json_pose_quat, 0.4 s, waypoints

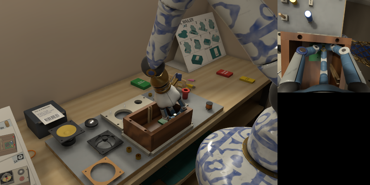R 427 -69 66, -7 -43 -90, -92 37 -10, 9, tips 0 -13 146, 11 6 146, -10 6 146. Base. Camera -30 545 584, 64 -60 -49, -68 -73 0
{"arm": {"position": [0.427, -0.069, 0.066], "rotation": [0.153, 0.536, -0.814, 0.163], "gripper": 0.009, "thumb": [0.000, -0.013, 0.146], "index": [0.011, 0.006, 0.146], "middle": [-0.010, 0.006, 0.146]}, "base": [0.000, 0.000, 0.000]}

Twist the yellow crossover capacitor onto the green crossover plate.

{"arm": {"position": [0.427, -0.071, 0.062], "rotation": [0.157, 0.515, -0.830, 0.147], "gripper": 0.000, "thumb": [0.000, 0.001, 0.138], "index": [-0.004, -0.004, 0.136], "middle": [0.005, -0.005, 0.136]}}
